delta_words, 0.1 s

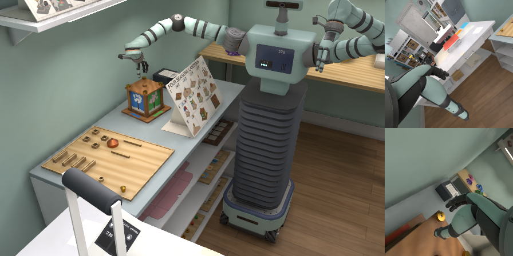R -276 837 1813, 0 100 0, 37 0 93, 54, tips 12 7 105, 20 73 106, 5 73 106. L 470 523 1216, 0 100 0, 45 0 90, 81, tips 13 10 103, 18 -89 104, 3 -90 105. Base. Camera 1036, 0 55 83, 100 0 0

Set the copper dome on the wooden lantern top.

R right 5 up 14 near 34 ccw 10 open 16t500492500i500508500m500508500 L right 0 B500500500
